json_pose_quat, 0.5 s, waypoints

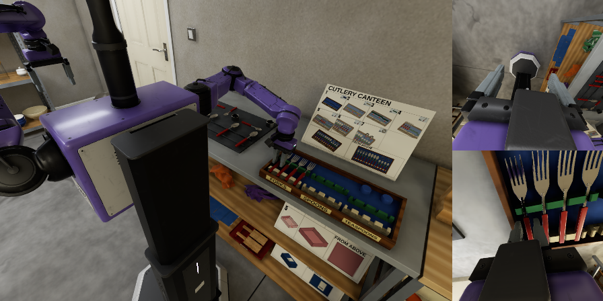R -171 -470 904, 0 0 -100, -100 -1 0, 25. L 523 39 1182, 0 0 -100, 0 -100 0, 94. Base. Camera -465 210 1486, 52 -60 -60, -74 -67 3
{"right": {"position": [-0.171, -0.470, 0.904], "rotation": [0.000, -0.710, 0.705, 0.002], "gripper": 0.025}, "left": {"position": [0.523, 0.039, 1.182], "rotation": [0.000, -1.000, 0.000, 0.000], "gripper": 0.094}, "base": [0.000, 0.000, 0.000]}

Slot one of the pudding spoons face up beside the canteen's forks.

{"right": {"position": [-0.092, -0.510, 0.940], "rotation": [0.001, -0.710, 0.705, 0.001]}}
